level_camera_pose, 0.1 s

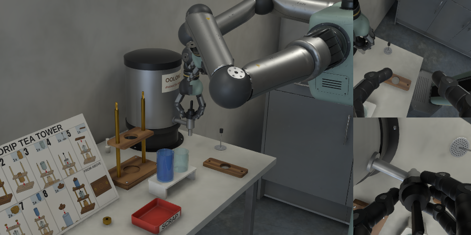R 61 679 1725, -1 100 0, 100 1 -7, 36, tips 0 -24 145, 23 20 146, 0 30 147, -23 17 145. L 142 443 1515, 41 65 64, 91 -24 -34, 54, tips 0 37 145, 23 -99 132, 0 -35 147, -23 -99 132. Base. Camera 1594, 1 37 93, 100 -1 0
R515670681499600500600501493036t500500500i500500500m500500500r500500500 L536611629541565564591476466054t500500500i500500500m500500500r500500500 B500500500

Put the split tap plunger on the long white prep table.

R515666681499600500600501493021t500513496i500496499m500486497 L536611629541565564591476466050t500496500i500497497m500504500r500497497
